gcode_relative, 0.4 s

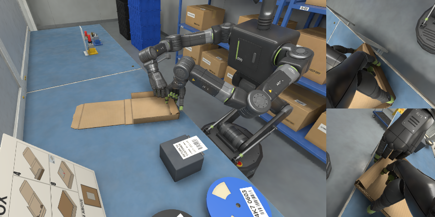R 574 -78 825, -10 -2 -100, 2 100 -2, 63, tips 15 -10 124, 16 93 127, 6 44 74, -10 41 66, -21 39 60. L 547 34 842, 13 24 -96, 26 93 27, 61, tips 15 7 124, 15 -94 127, 6 -43 74, -10 -40 66, -22 -39 59. Base. Camera 949 630 1386, -37 -69 -62, -89 46 2

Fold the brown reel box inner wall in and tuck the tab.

T1 G91 G1 X-0.1 Y-1.3 Z-0.7 A-0.3 B0.5 C-0.2 S59.5
T1 M100 (thumb) -0.1 4.7 0.9
T1 M100 (index) -0.7 5.5 -1.1
T2 G91 G1 X5.4 Y-2.7 Z1.6 A1.7 B-2.5 C-7.3 S62.4
T2 M100 (index) -0.4 -3.4 -0.8
